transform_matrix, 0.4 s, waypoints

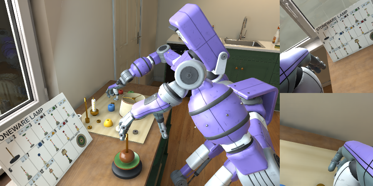R 416 -587 49, 15 9 -98, 51 -86 -1, 23, tips 16 21 106, 17 73 108, 6 44 74, -10 40 66. L 493 230 362, 0 0 -100, -91 42 0, 96, tips 15 12 123, 21 -106 124, 4 -106 125, -13 -107 122. Base. Camera 675 669 722, -31 -84 -44, -94 34 3
right matrix: 0.846 0.512 0.147 0.416 0.503 -0.859 0.094 -0.587 0.174 -0.005 -0.985 0.049; gripper: 0.023; thumb: 0.016 0.021 0.106; index: 0.017 0.073 0.108; middle: 0.006 0.044 0.074; ring: -0.010 0.040 0.066
left matrix: -0.420 -0.908 0.001 0.493 -0.908 0.420 -0.001 0.230 0.001 -0.001 -1.000 0.362; gripper: 0.096; thumb: 0.015 0.012 0.123; index: 0.021 -0.106 0.124; middle: 0.004 -0.106 0.125; ring: -0.013 -0.107 0.122
base: 0.000 0.000 0.000

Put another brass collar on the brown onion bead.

right matrix: 0.847 0.511 0.149 0.413 0.504 -0.860 0.084 -0.585 0.171 0.004 -0.985 0.005; thumb: 0.016 0.021 0.107; index: 0.016 0.073 0.108; middle: 0.006 0.043 0.074
